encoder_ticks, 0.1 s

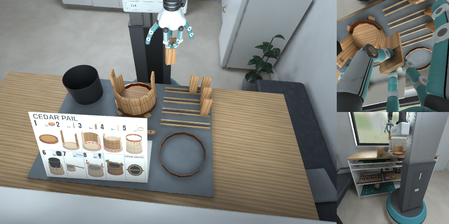R joints -18 10 116 1 54 6, 489 146 1188, 0 1 -100, 98 21 0, 8, tips 0 -13 146, 90 -30 145, 6 9 146, -7 9 146, -90 -29 145. Torso joints 841. Base. Camera 1164 150 1704, -56 -1 -83, -3 100 2
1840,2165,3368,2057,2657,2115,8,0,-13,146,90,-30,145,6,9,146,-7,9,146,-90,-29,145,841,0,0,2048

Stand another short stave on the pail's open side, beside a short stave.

1922,2111,3433,2049,2647,1986,0,0,0,139,89,-29,145,0,-1,139,0,0,140,-90,-29,145,841,0,0,2048
